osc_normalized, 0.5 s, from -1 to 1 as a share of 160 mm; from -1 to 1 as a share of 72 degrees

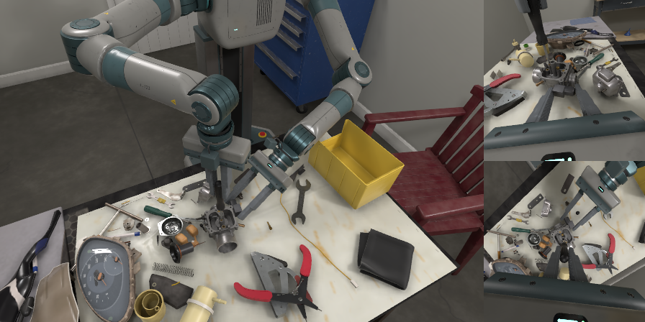R 684 -375 209, 0 0 -100, 73 68 0, 19. L 644 -317 50, 16 -84 -52, -98 -19 1, 54. Camera 1120 -538 815, -60 30 -74, 44 90 1

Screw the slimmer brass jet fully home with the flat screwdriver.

[0.003, 0.003, -0.011, 0.000, 0.000, 0.000, 1.00, 0.000, 0.000, 0.000, 0.000, 0.000, 0.000, 0.25]
